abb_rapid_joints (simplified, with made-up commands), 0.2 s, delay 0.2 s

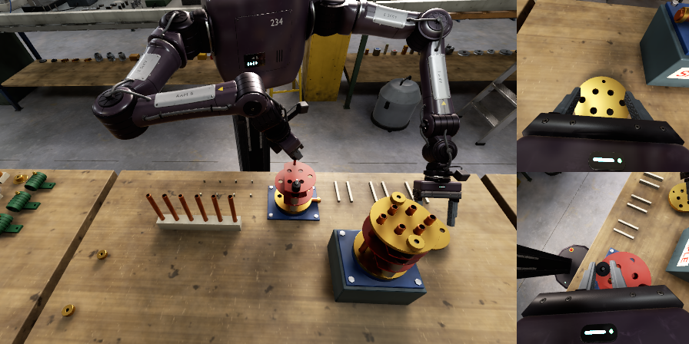R joints 76 37 -82 120 -67 1 -112, 351 26 200, -11 49 -86, 98 21 -1, 25. L joints 81 61 -121 79 -5 3 -89, 636 363 66, 66 -26 -70, -36 -93 0, 82. Torso joints 842. Base. Camera 855 -224 736, -65 16 -75, 29 96 -4
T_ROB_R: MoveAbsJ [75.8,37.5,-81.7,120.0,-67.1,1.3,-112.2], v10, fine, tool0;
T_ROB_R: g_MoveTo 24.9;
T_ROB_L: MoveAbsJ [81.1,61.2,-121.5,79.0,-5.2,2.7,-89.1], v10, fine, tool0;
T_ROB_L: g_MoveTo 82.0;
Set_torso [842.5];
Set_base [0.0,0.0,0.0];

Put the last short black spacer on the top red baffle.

T_ROB_R: MoveAbsJ [73.3,37.4,-83.7,118.4,-64.9,-1.2,-115.2], v100, fine, tool0;
T_ROB_R: g_MoveTo 0.0;
Set_base [0.0,-0.1,0.0];
